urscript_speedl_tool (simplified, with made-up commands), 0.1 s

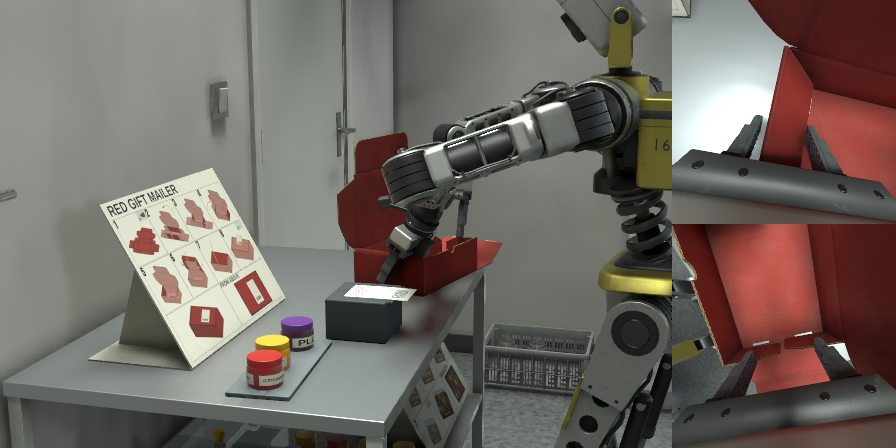R 232 451 2107, -10 99 -12, -84 -2 55, 80. L 107 502 1916, -42 86 29, 56 -1 83, 59. Base. Camera 1355, 0 20 98, 100 2 0

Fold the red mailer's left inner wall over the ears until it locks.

right: speedl(in_tool([0.000, 0.000, 0.000, 0.00, 0.00, 0.00]), a=5)
right: rq_move(69)
left: speedl(in_tool([0.000, 0.000, 0.000, 0.00, 0.00, 0.00]), a=5)
left: rq_move(121)
set_base([0.000, 0.000, 0.00])
